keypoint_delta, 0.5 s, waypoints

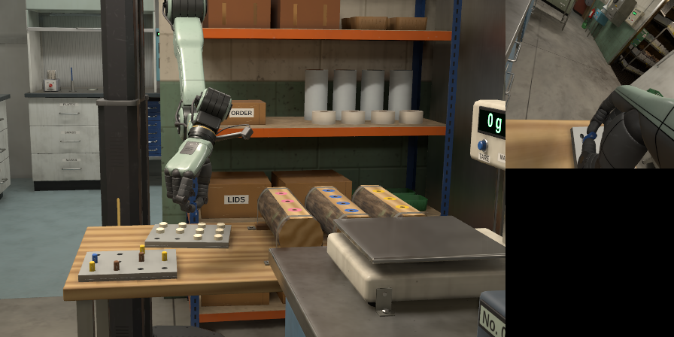R -133 369 1440, -1 100 -1, -48 -1 -88, 1, tips 22 40 128, 25 67 131, 8 54 78, -14 50 69. Base. Camera 1302, 0 18 98, 100 -1 0

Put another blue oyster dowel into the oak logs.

R677476584496501498508501503t501504498i501496498m500500500r500500500 B500500500
